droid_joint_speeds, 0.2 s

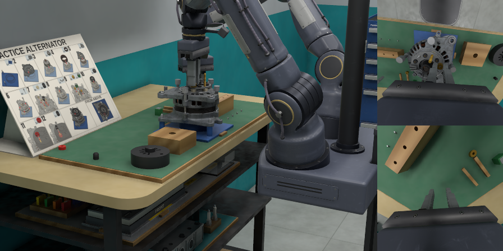R joints 7 40 10 80 -30 64 -124, 547 -243 62, 0 0 -100, 65 76 0, 30. L joints -11 29 29 96 -31 74 -127, 411 38 167, 0 0 -100, -3 100 0, 14. Torso joints 498. Base. Camera -387 1596 547, 44 -85 -28, -89 -46 1

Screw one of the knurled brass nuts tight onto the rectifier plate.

[0.00, 0.00, 0.00, 0.00, 0.00, 0.00, 0.00, 0.73, 0.01, 0.00, 0.01, 0.00, -0.01, 0.00, -0.16, 0.74, 0.000, 0.000, 0.000, 0.00]
